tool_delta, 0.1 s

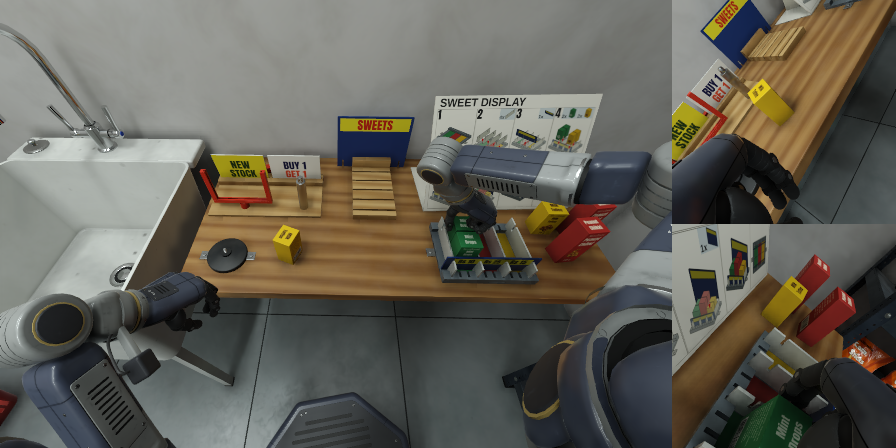R 306 536 415, 1 100 -1, 100 -1 -2, 45, tips 15 16 124, 24 76 125, 6 76 126, -10 42 56, -22 42 51. L -245 512 188, 0 100 1, -51 0 -86, 14, tips 15 -32 124, 24 -61 126, 7 -60 125, -10 -40 66, -22 -40 59. Base. Camera 614, 0 78 62, 100 0 0

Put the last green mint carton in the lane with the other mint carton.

R500499500500500500486t500501500i500500500m500500500r500500500l500500500 L500500500r500500500l500500500 B500500500
